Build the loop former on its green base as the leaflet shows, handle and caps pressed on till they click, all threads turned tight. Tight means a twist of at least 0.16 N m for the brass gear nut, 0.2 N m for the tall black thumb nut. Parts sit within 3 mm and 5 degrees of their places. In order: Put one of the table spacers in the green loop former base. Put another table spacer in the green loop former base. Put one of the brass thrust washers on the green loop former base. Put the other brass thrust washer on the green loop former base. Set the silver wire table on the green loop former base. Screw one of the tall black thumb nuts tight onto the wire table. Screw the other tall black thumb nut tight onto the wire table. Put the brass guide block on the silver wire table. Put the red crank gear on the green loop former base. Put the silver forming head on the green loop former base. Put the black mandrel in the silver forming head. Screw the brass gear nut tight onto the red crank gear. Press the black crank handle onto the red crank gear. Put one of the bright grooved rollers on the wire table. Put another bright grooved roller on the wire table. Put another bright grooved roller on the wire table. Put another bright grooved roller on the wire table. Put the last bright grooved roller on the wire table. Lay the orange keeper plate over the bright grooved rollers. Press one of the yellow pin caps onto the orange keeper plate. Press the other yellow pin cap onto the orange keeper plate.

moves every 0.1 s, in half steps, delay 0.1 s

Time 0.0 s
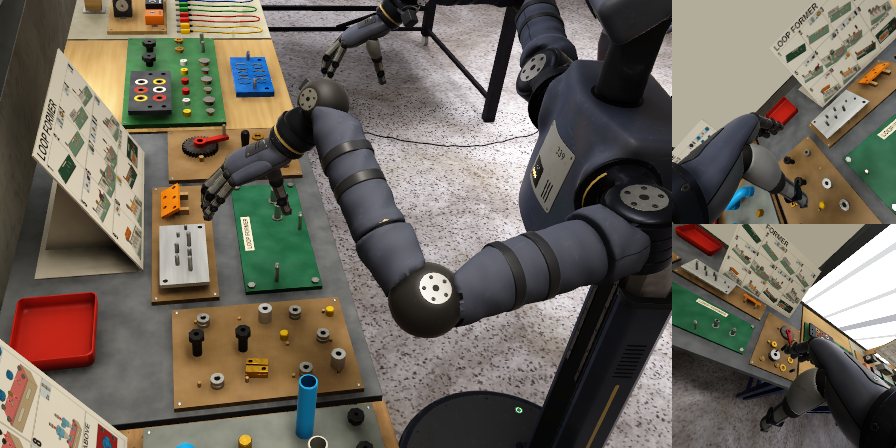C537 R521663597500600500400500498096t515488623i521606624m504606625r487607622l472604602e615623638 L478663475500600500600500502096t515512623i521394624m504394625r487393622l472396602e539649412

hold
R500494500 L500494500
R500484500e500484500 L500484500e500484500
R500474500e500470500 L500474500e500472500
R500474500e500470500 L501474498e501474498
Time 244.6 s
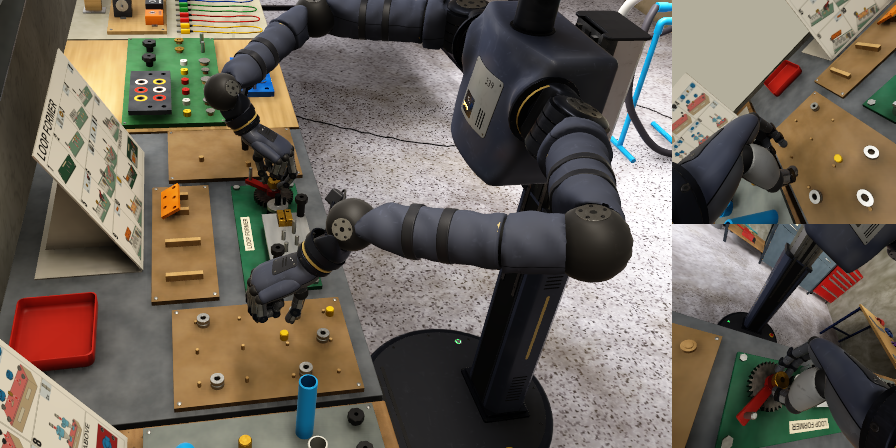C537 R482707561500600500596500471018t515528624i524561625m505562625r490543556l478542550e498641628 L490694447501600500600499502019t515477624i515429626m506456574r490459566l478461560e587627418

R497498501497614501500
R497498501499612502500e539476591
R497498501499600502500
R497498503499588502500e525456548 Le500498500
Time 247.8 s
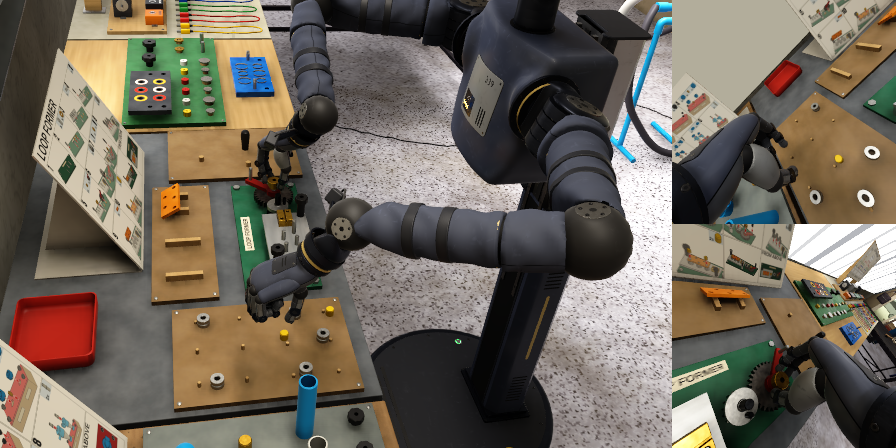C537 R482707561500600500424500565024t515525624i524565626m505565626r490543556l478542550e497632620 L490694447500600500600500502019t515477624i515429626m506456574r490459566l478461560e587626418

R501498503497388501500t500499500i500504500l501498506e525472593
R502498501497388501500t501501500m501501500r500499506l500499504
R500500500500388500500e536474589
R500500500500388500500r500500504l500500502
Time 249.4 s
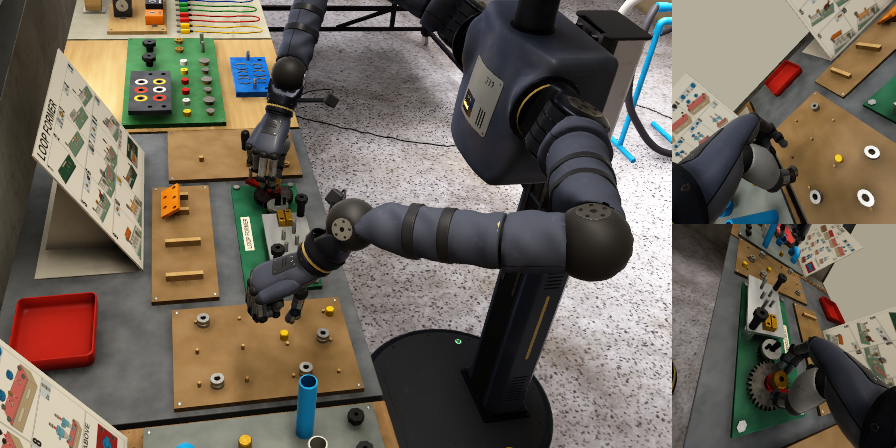C537 R482708561500600500470500405032t515524624i524570625m506571626r490541566l478539560e507608642 L490694447500600500600500502019t515477624i515429626m506456574r490459566l478461560e587626418

R501500503500450500500e503612554
R501500503500440500500
R498500504500432500500
R498500499498416499500
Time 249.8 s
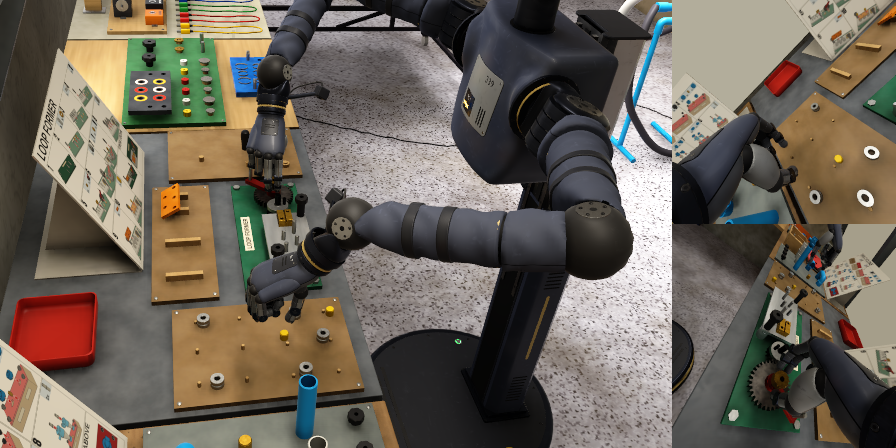C537 R482708562500600501509501400032t515524624i524570625m506571626r490541566l478539560e507630651 L490693447500600500600500502019t515477624i515429626m506456574r490459566l478461560e587626418

R501500498498400499500e470538444
R501500498500390500500
R499498497499388502500e465516409
R501500498500388500500
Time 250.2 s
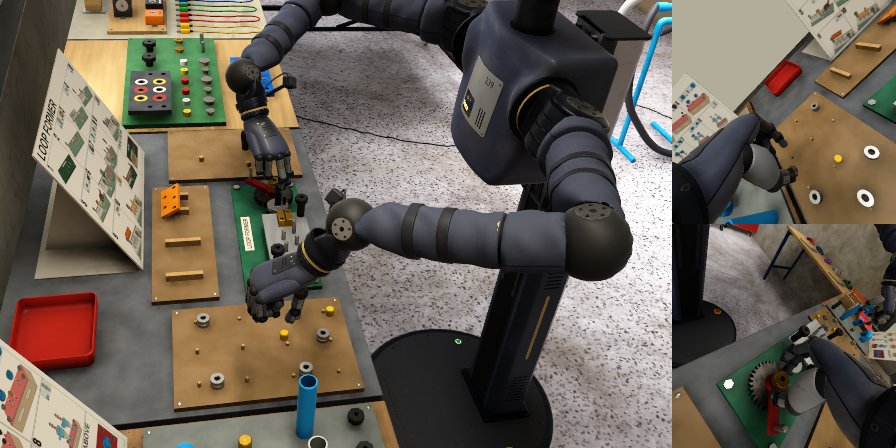C537 R482707562500600500566500425032t515524624i524570625m506571626r490541566l478539560e502636641 L490694447501600500600499502019t515477624i515429626m506456574r490459566l478461560e587627418

R500500500502386501500e473502395
R500502500503386503500
R500500500503386503500e488488410
R499500502503386503500
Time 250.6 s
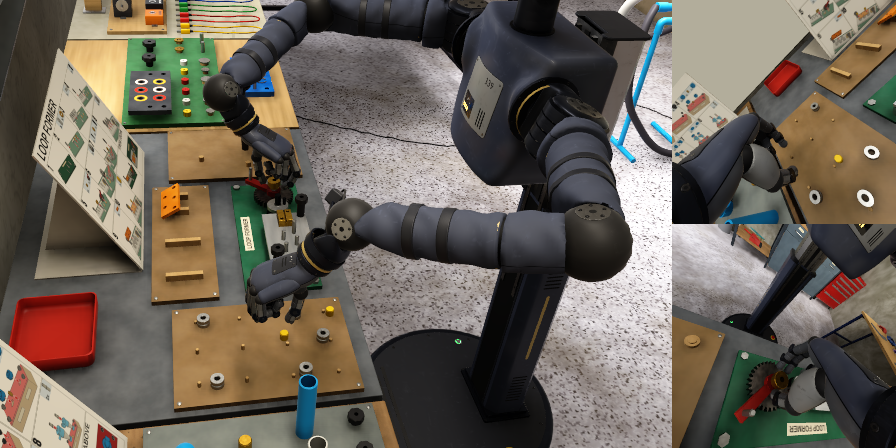C537 R482707561501600498600499498032t515524624i524570625m506571626r490541566l478539560e497638621 L490694447501600500600499502019t515477624i515429626m506456574r490459566l478461560e587627418

R497500501503394503500e497480436
R497500501502432501500
R497498501502474501500
hold
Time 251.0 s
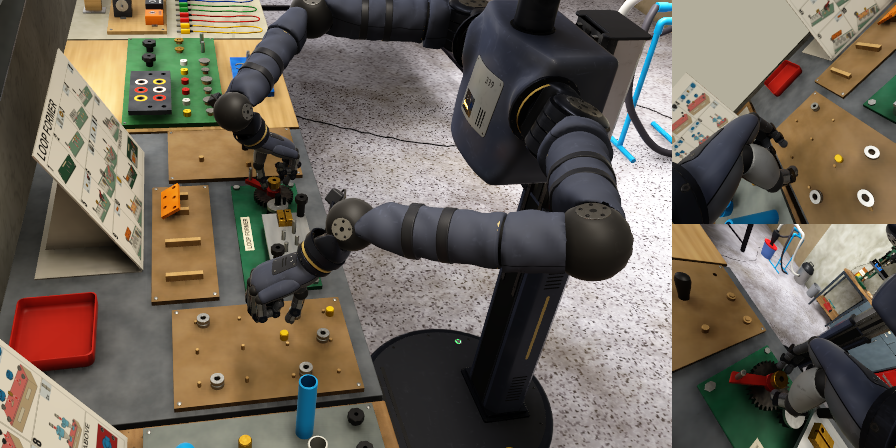C537 R482707561501600499578500562032t515524624i524570625m506571626r490541566l478539560e496635609 L490694447500600500600500502019t515477624i515429626m506456574r490459566l478461560e587626418

hold
hold
R500500500501502503500t500503500i500496500m500495500
R500500500501506503500t500504500i500495500
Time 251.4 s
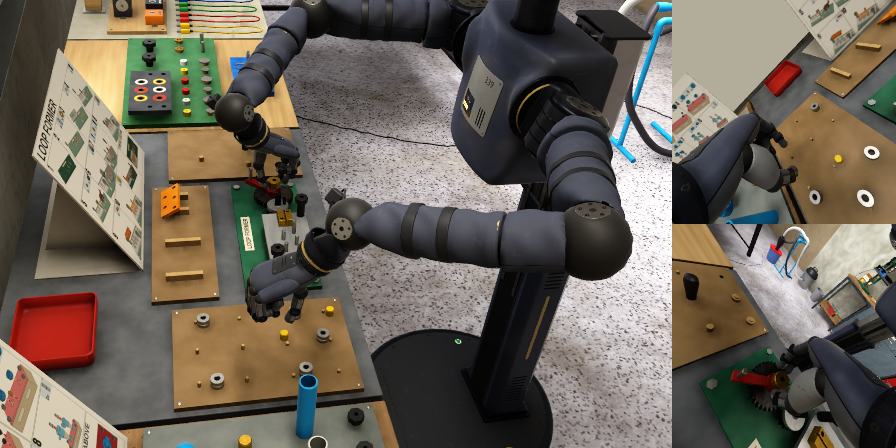C537 R482707561501600499577500564032t515524624i524570625m506571626r490541566l478539560e496635609 L490694447501600500600499502019t515477624i515429626m506456574r490459566l478461560e587626418

R499500502500508500500t500504500m500494500
R499500502500510500500t500504500i500495500m500494500
R500500500500528500500t500504500i500495500m500499499
R500500500500550500500t501506499i499498499m500496498
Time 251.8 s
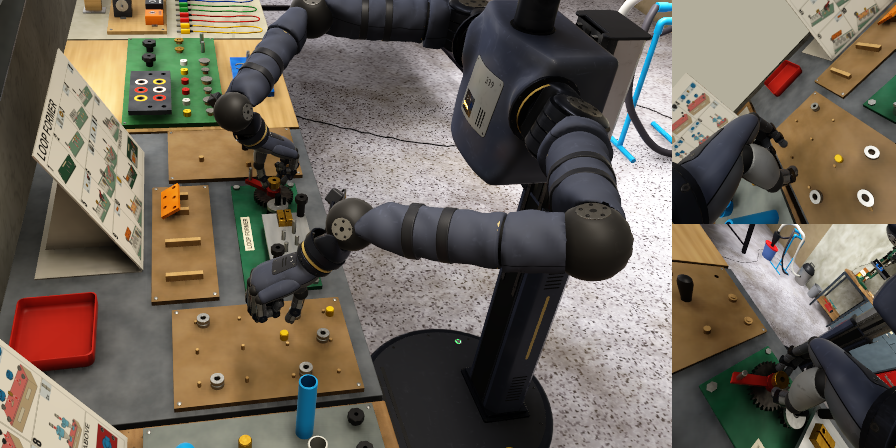C537 R482707561500600500580500560023t515527624i524565625m506565626r490541566l478539560e496635609 L490694447500600500600500502019t515477624i515429626m506456574r490459566l478461560e587626418

R500502500498576499500t502517495i498494498m499491496r500500497l501501498e503510545
R499502502498594499500t503522492i498491496m499489495
R500500500500604500500t503522492i498490496m499489495r500500497l501501497e509504576
R502500501500606500500t503524491i498488496m500487495r500500497
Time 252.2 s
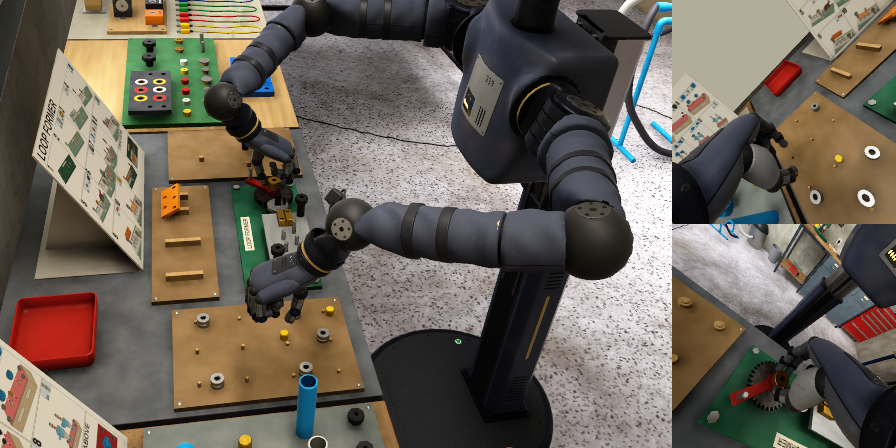C537 R482708561500600500599500512019t515530624i524564625m506564625r490541564l479540558e496637618 L490694447500600500600500502019t515477624i515429626m506456574r490459566l478461560e587626418

R502498501500606500500t503527490i498486496m500486495r500500497l500500498e522496596
R500500500498606499500t503528488i498486495m500486494r500500497l500500498
R500500500498608499500r500500497l500500498e530484591
R500500500498606499500l500501498
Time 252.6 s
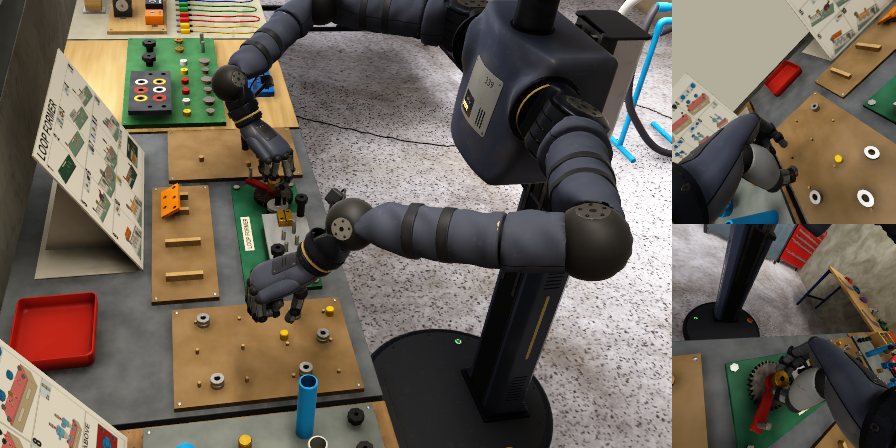C537 R482708561500600501579500439018t515530624i524563625m506564625r490541561l479540555e500637636 L490694447500600500600500502019t515477624i515429626m506456574r490459566l478461560e587627418

R500500500500600500500t503521493i498490497m500489496r500501497l500501498
R500500500500592500500t503522492l500501498e528458551
R500500500499578502500t503525491i497488496m499487495l500501498
R500500500499558502500t503528489i497486495m499486494r499501498
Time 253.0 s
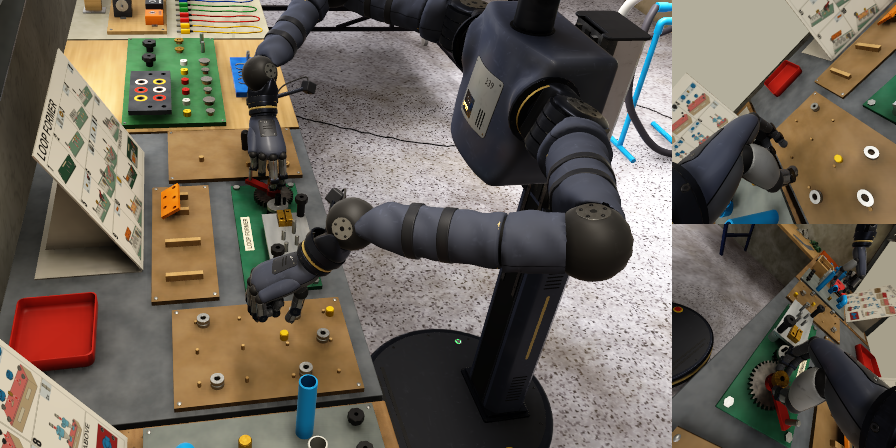C537 R482708562500600500517500402019t515530624i524564625m507564625r490541558l478541553e507631650 L490694447500600500600500502019t515477624i515429626m506456574r490459566l478461560e587627418

R498500499500546500500t503527489
R498500499500542500500t503523492i498488496m500488495r500501499l500500499
R498500499500542500500t502518494i499490497m500490496r500501499e500452485
R500500500501544498500e502486501
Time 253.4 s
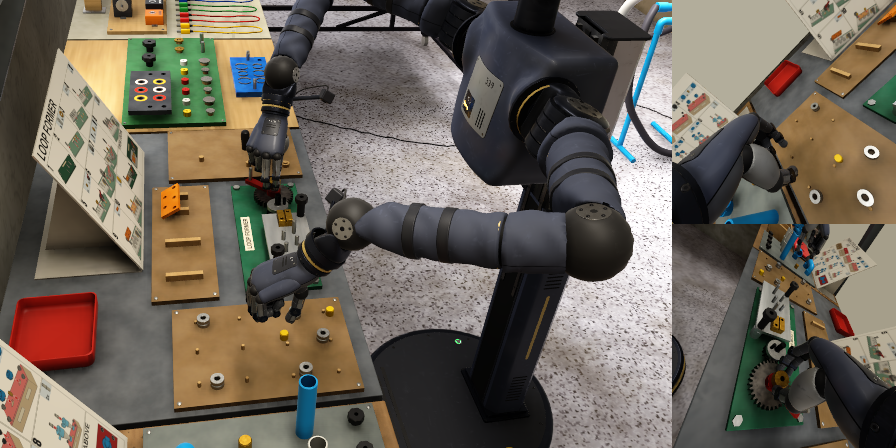C537 R482708562500600500480500402018t515530624i524564625m506563625r490542556l478542551e508620651 L490694447500600500600500502019t515477624i515429626m506456574r490459566l478461560e587627418

R502500501501546498500t501519494m500491496e505532519
R500500500500550500500t502521493m500490496e506560527
R500500500500552500500t503524491i497489496m499488495e506568527
R500500500500558500500t504528489i497487496m499486494
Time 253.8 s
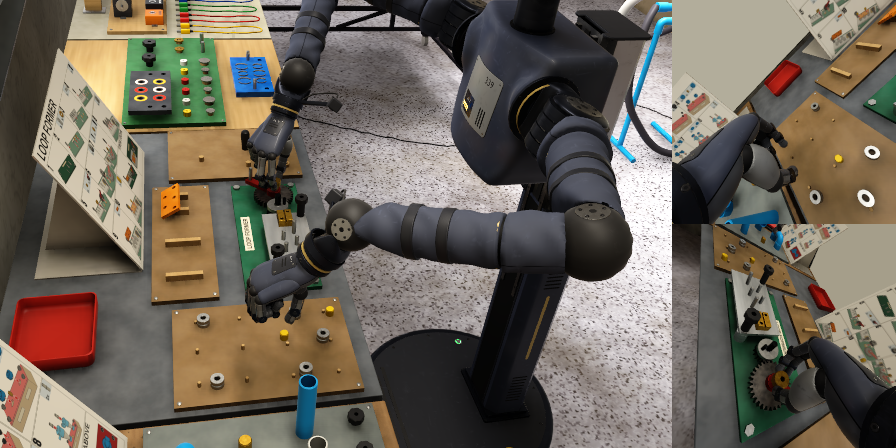C537 R482708561500600500449500414019t514529624i525563625m507564625r490543555l478542551e509624653 L490694447501600500600499502019t515477624i515429626m506456574r490459566l478461560e587627418

R498500499500576500500
R497500501500594500500t504523491i498489496m500488495
R497500501500604500500t503521493i498490497m500490496e466530433
R498500499502606501500t503524491i498489496m500488495
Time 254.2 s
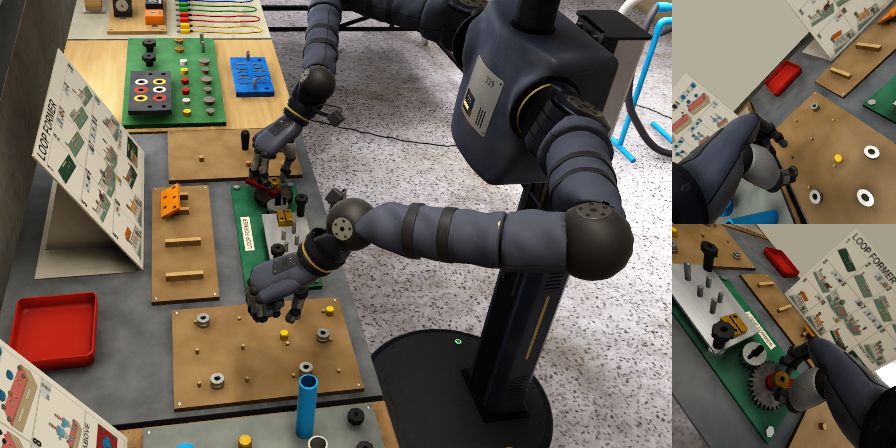C537 R482708561501600500412500453018t515530624i524563625m506563625r490543555l478542551e507635651 L490694447500600500600500502019t515477624i515429626m506456574r490459566l478461560e587626418

R498500499502606501500t503527490i498487496m499487495e461522407
R497500501502608501500t503528489i498486495m499487494
R497500501503608499500e475520407
R499500502501608498500e479488406
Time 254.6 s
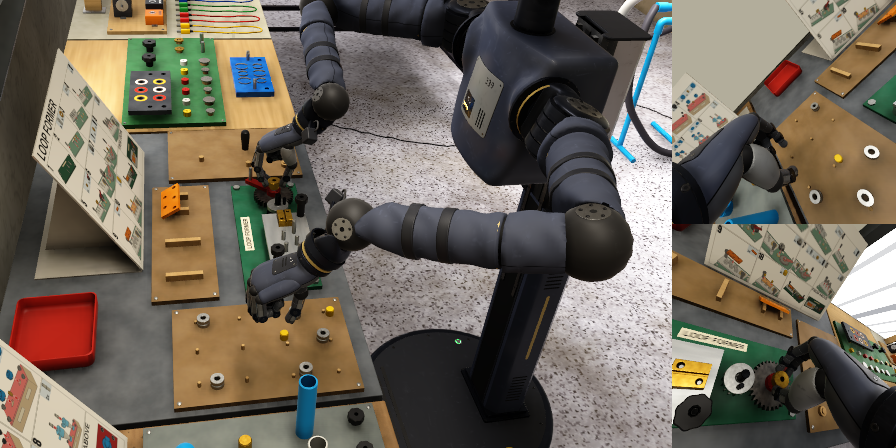C537 R482708561500600499404500528018t515529624i524563625m505563625r490543555l478542551e500641633 L490694447501600500600499502019t515477624i515429626m506456574r490459566l478461560e587627418

R499500502501608498500i498488496e483454408
R499500502503598499500e487444418
R499498502503560499500e497462451
R499500502501522498500
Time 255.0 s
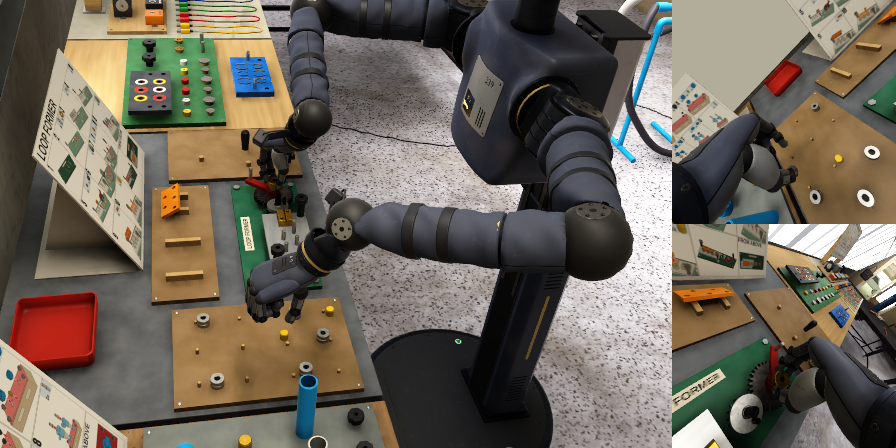C537 R482708561499600499450500586018t515529624i524563625m505563625r490543555l478542551e496635615 L490694447500600500600500502019t515477624i515429626m506456574r490459566l478461560e587626418

Rt502523492i498490497m501490496
Rt502518494i498492497m501492497
Rt501514496i498494498m500494498
R499500502500494500500t500504499i500498499m499498499
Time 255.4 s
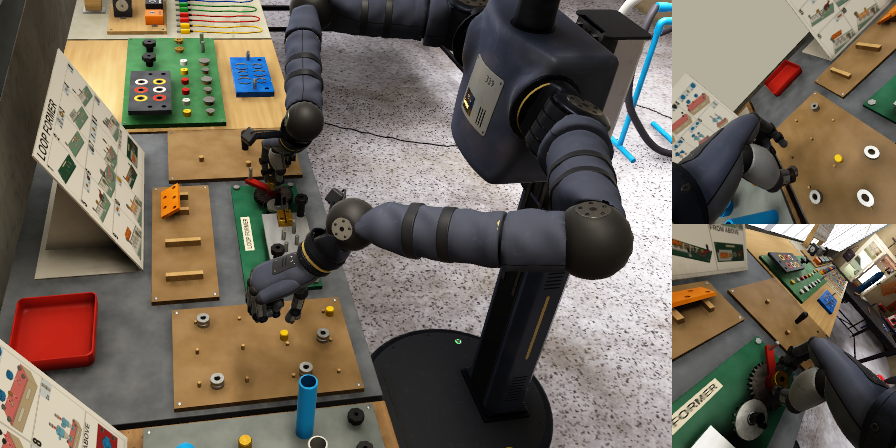C537 R482708561500600500458500591019t515529624i524563625m506563625r490543555l478542551e496633613 L490694447500600500600500502019t515477624i515429626m506456574r490459566l478461560e587626418

R499500502500484500500t500499500i500501500m499500500
R499500502500466500500t500498500i501502500m500502500
R500500500500446500500t500498500i500503500m500504500
R500500500500422500500t500497500i500504500m500504500e505470539
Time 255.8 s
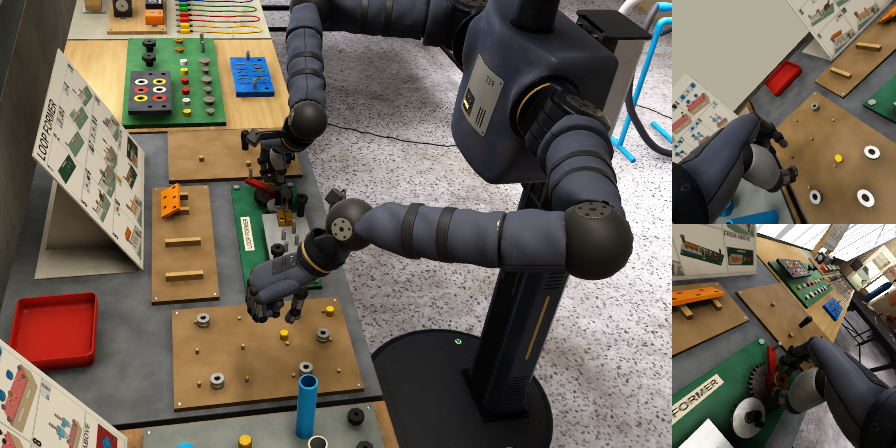C537 R482708561500600500447500585022t515526624i524564625m505564625r490543555l478542551e496632614 L490694447501600500600499502019t515477624i515429626m506456574r490459566l478461560e587626418

R502500501500404500500
R501498503500396500500e514466574
R501498503500394500500i500501500m500501500r500499502l500499501
R502500501498394499500i500501500m501502500r500498506l501498505e527474590
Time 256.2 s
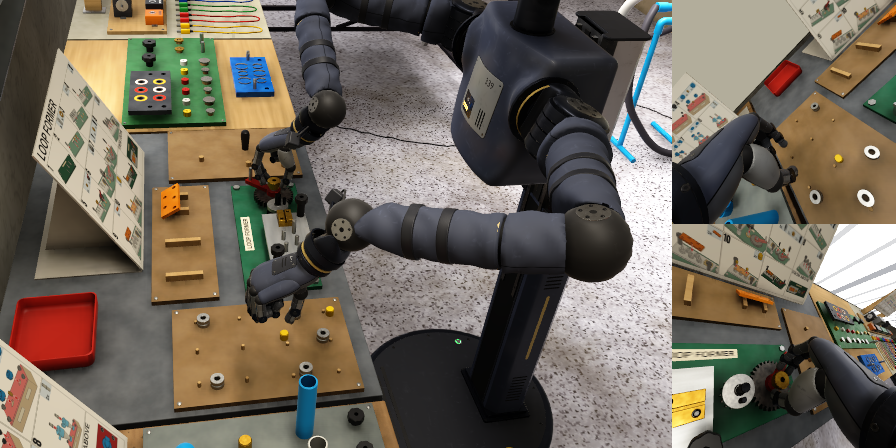C537 R482708561500600500406500535029t515524624i524568625m505568625r490543555l478542551e498626625 L490694447500600500600500502019t515477624i515429626m506456574r490459566l478461560e587627418

R502500501498394499500r500499505l501499504
R500498500498396499500i499501500r500499507l500500504e538498595
R500500500498398499500l500499504
R499502502498404499500r500499504l501499504
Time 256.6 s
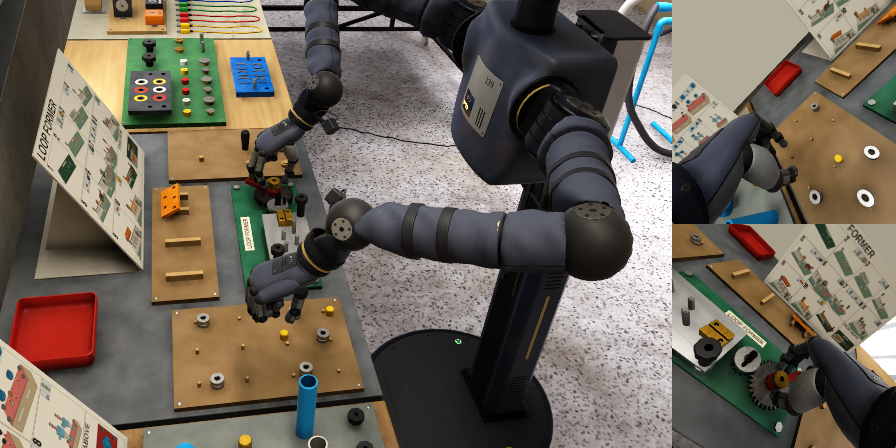C537 R482708561501600501413501451031t515524624i524569625m506570625r490541563l478540556e506622647 L490694447501600500600499502019t515477624i515429626m506456574r490459566l478461560e587627418

R500500500498408499500r500500502l501499503e512436497
R499498497498428499500
R494494498497454501500r500500501
R496498500498472499500e500458465
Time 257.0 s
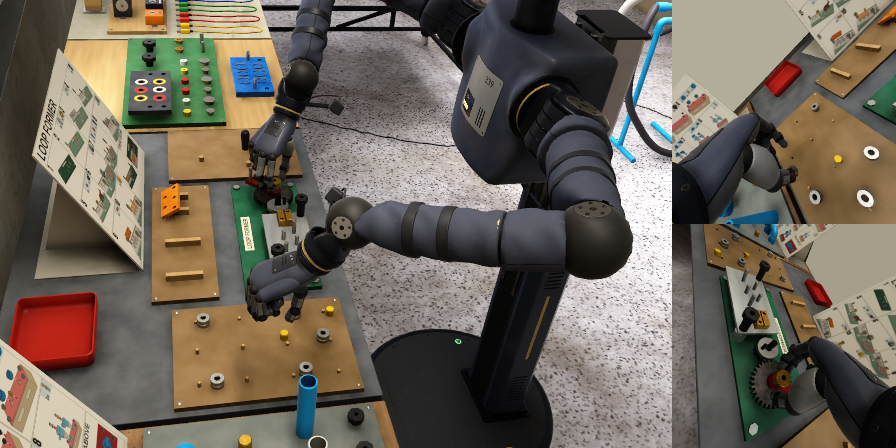C537 R483708562500600501452501412031t515524624i523570625m506570625r490540565l479539559e508612645 L490693447500600500600500502019t515477624i515429626m506456574r490459566l478461560e587626418

R497500501500478500500e498490488
R497500501500478500500
R497500501500476500500
R501500498498476499500
